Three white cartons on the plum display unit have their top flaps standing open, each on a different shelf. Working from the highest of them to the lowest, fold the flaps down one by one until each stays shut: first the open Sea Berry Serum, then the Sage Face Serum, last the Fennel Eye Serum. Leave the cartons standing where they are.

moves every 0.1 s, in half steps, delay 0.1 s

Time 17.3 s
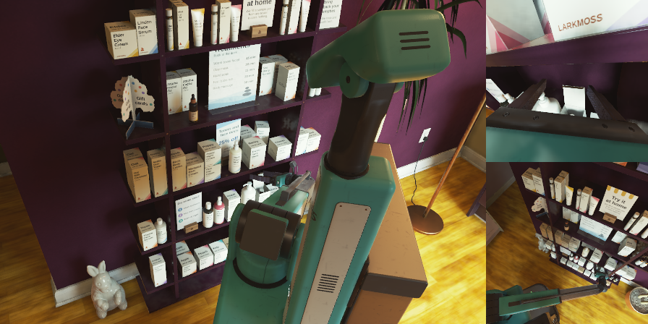C538 R540815629422531554562536570105e587781571

R488502500
R503496484500498500500
R517492468
R523494461500498500500
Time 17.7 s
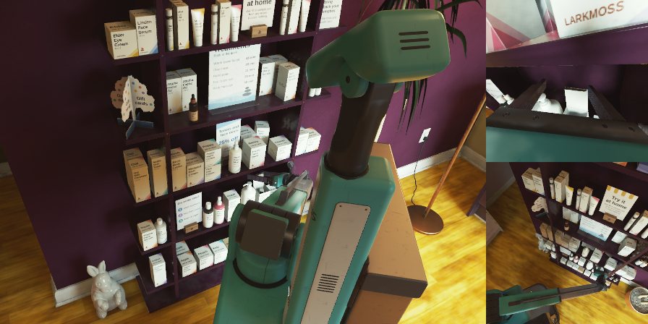C538 R540815627421531553562536570105e587781569

R523500459500496500500
R525506457
R522512455500496500500
R514516454
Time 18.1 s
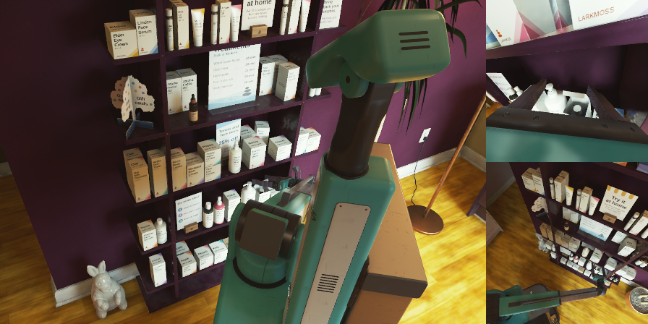C538 R544816619420530552560536571105e591781564

R509520459
R506522464500498500500
R502522478
R497522491498498500500
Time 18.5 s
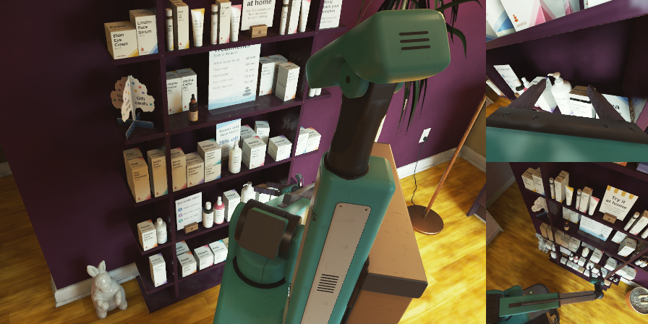C538 R546821610419530551559536572105e594785556

R496514499
hold
hold
hold
R507490495
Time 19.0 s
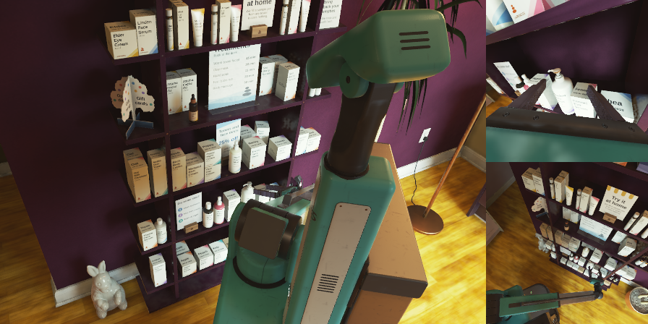C538 R546822610419531550559536572105e594786556

R514482490498498498500
R519480483493494495500
R522486479485490490500
R525490474480488487500
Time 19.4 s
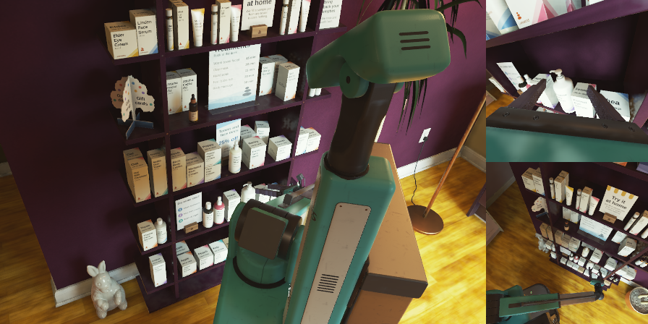C538 R549819607419535547558537573105e597780556

R527488470478486486517
R528490466478486486500
R527490468480486487523
R523494473484488489500
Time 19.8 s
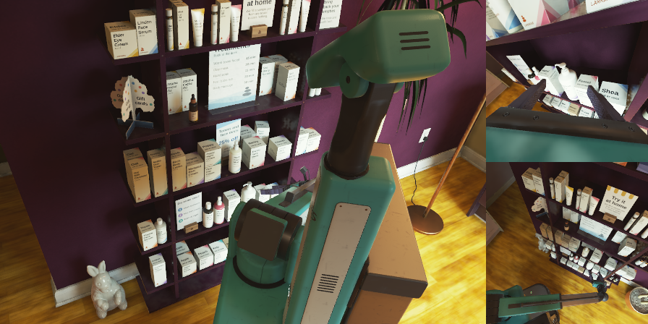C538 R555817601419549532555543572105e602769559

R517494481489492492500
hold
R503498496498498500500
hold
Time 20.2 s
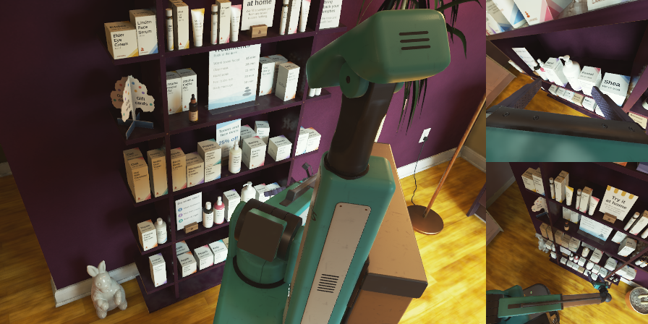C538 R558816598420555525553545572128e603766561

hold
hold
hold
hold
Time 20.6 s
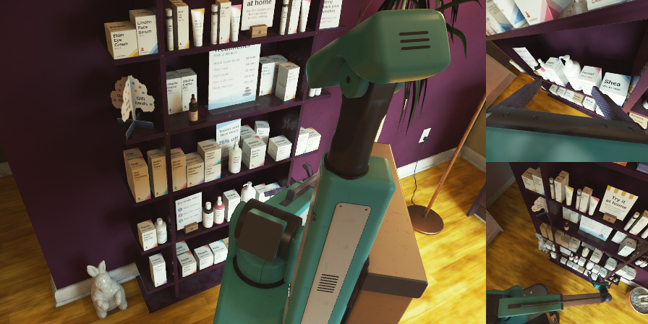C538 R558816598420555524553545572128e604766561

hold
hold
hold
hold
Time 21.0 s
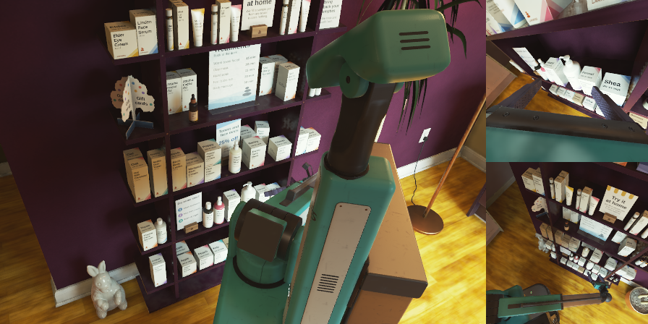C538 R558816598420555524553545572128e604766561

hold
hold
hold
hold
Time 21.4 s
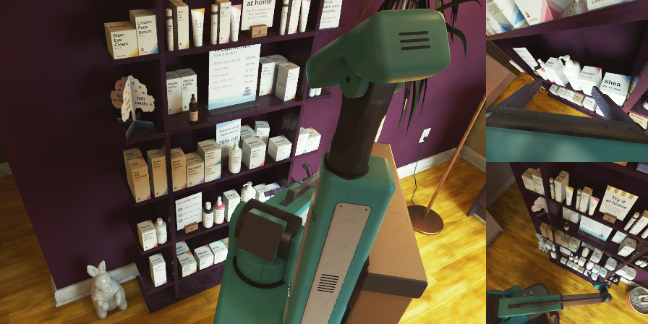C538 R558816598420555524553545572128e604766561

done
